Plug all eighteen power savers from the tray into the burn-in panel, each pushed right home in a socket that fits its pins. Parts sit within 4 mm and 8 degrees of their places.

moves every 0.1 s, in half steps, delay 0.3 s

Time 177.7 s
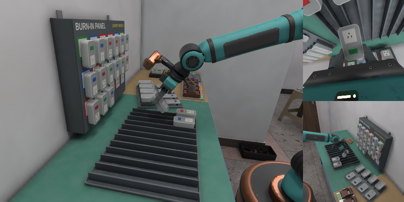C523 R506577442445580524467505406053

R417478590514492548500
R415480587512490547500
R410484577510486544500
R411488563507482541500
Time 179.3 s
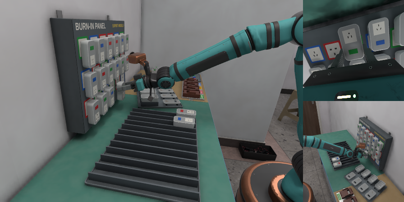C523 R465577473406529517482500402053

hold
R499496499
R494498500
R489498503
R483498503
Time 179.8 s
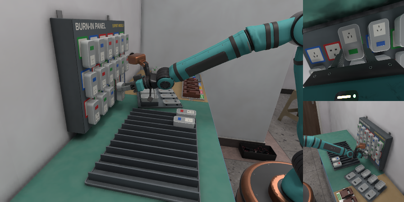C523 R464578473406529517482500402053

R476496504
R473498504
R469500505499500501500
R466500505
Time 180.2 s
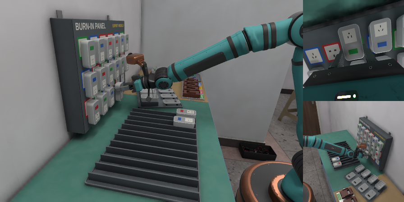C523 R461578474406529517482500402053

R465502504
R467502504
R465504504
R465504504
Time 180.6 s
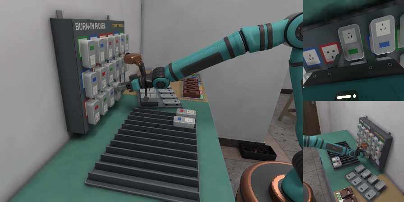C523 R459578474406530517482499402053

R465506504
hold
hold
R487502501
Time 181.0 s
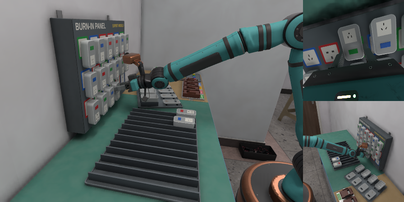C523 R458578474406529518481500402053

R500498500
R503498500
R501498499500500500515
hold
hold
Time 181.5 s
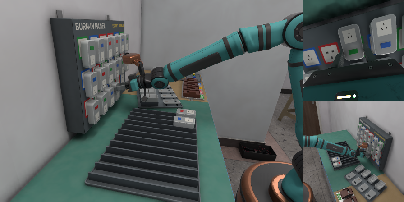C523 R458578474406529518481500402053

hold
R507492499
R516492496
R527490493
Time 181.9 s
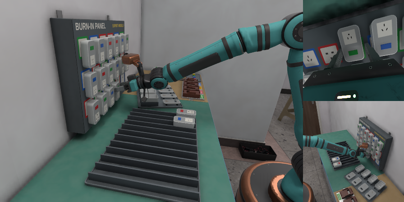C523 R457578474406529518481500402068

R550486488500504494500
R569484482499508487500
R582486472499512476500
R586494465497516466500
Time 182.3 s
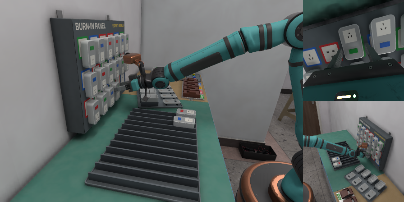C523 R460578474406529518481499402068

R584502457497516460500
R584506454496516456500
R582506447495512455500
R581508445492510452500
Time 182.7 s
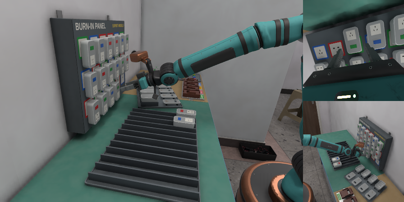C523 R474576470413542524474502403068

R581506442490508453500
R580506444489508455500
R578506445489506455500
R575508445486504455500
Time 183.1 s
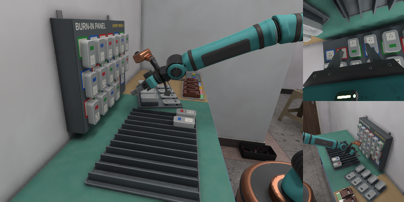C523 R488578461429564528468507405068

R572508445485502453500
R572508445483500455500
R570508445483500455500
R570508448483498455500
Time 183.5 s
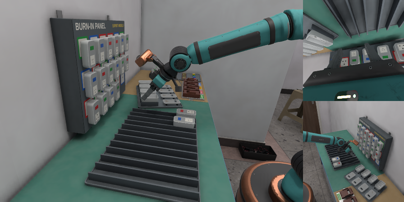C523 R501580452450583526468510406068

R567508448482498456500
R565510449482496456500
R564510451480496457500
R561512454480496457500
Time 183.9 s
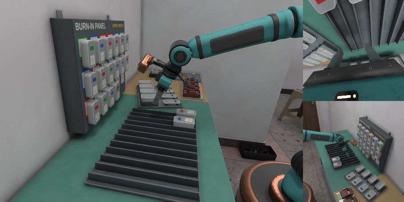C523 R513581443474595517471509405068

R558514456480496457500
R555516459480494457500
R548520464480494460500
R541522471483496466500
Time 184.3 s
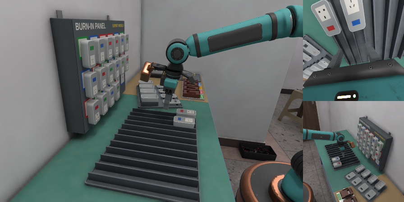C523 R524584435498600507475506403068

R531522478487498473500
R523520486492498480500
R513518490
R507514496499500493500
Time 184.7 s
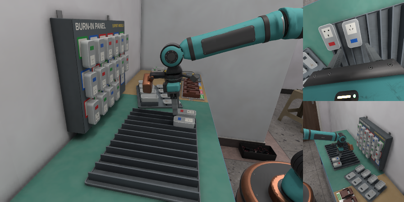C523 R533588429523597496479501402068

R504508499500500497500
R503502500
hold
hold
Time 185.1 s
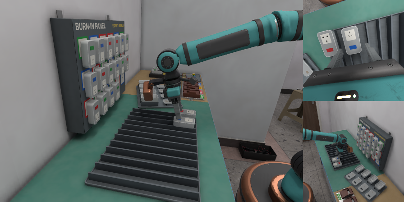C523 R535590428528596494480500402068

R506504500
R508514503
R508530503
R504540501
R503540500
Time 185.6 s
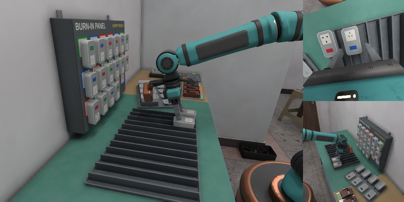C523 R535591428529596494480500402068

R501532499
hold
hold
R501500499
